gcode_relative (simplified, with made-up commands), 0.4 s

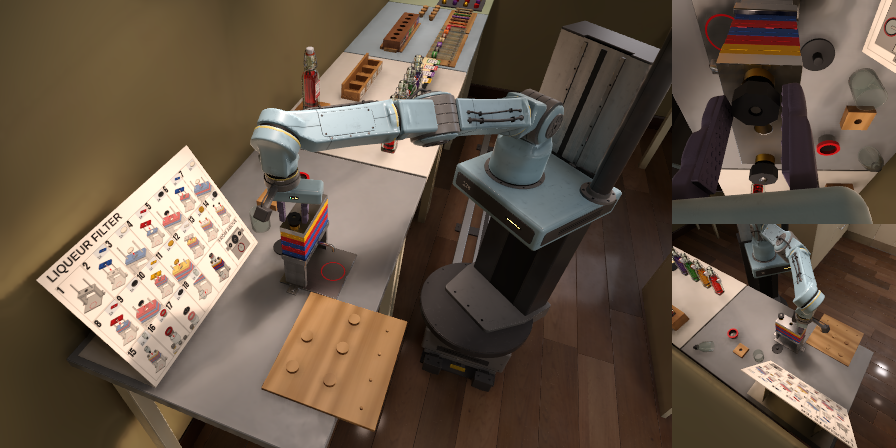R 769 -3 1062, 0 -1 -100, 81 -58 0, 35. Base. Camera 1024 636 1689, -37 -62 -69, -87 50 1

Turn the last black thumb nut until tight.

G91 G1 X2.4 Y12.5 Z-0.8 A0.4 B0.1 C45.7 S34.8
